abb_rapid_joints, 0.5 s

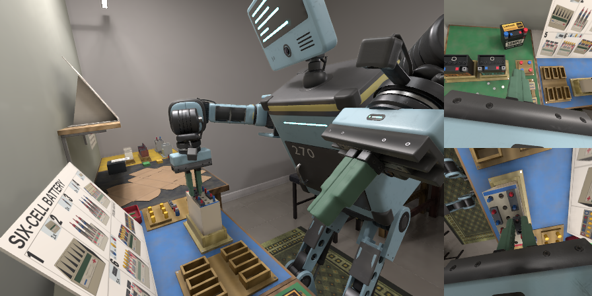R joints 127 26 -96 97 -81 87 -21, 506 -97 153, 0 0 -100, 100 1 0, 13. L joints 142 82 -95 128 80 -66 36, 496 342 284, 69 -17 -70, -24 -97 0, 0. Torso joints 406. Base. Camera 675 485 408, -41 -88 -22, -89 44 -10
T_ROB_R: MoveAbsJ [127.1,26.4,-96.3,96.5,-80.8,87.4,-21.0], vmax, fine, tool0;
T_ROB_R: g_MoveTo 13.3;
T_ROB_L: MoveAbsJ [142.5,82.3,-94.7,128.2,80.3,-66.1,36.1], vmax, fine, tool0;
T_ROB_L: g_MoveTo 0.0;
Set_torso [405.7];
Set_base [0.0,0.0,0.0];

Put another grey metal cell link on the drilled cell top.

T_ROB_R: MoveAbsJ [126.7,26.3,-98.2,96.5,-81.3,85.4,-21.1], vmax, fine, tool0;
T_ROB_R: g_MoveTo 0.3;
T_ROB_L: MoveAbsJ [142.4,82.1,-94.7,128.0,80.3,-66.1,36.1], vmax, fine, tool0;
T_ROB_L: g_MoveTo 0.5;
Set_base [0.1,0.0,0.0];
